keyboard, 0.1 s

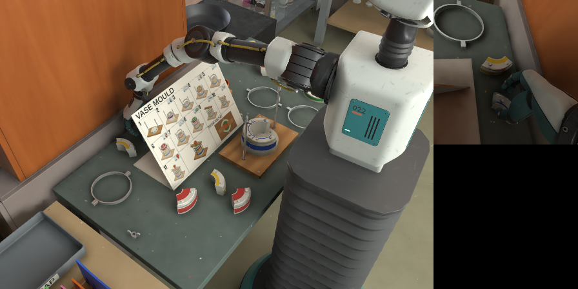R -270 1100 1134, 33 94 -3, -92 31 -23, 46, tips 15 17 124, 24 78 126, 6 78 125, -10 40 66, -21 39 60. Base. Camera 1148, 0 72 69, 100 0 0

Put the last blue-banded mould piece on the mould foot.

> f4 w1
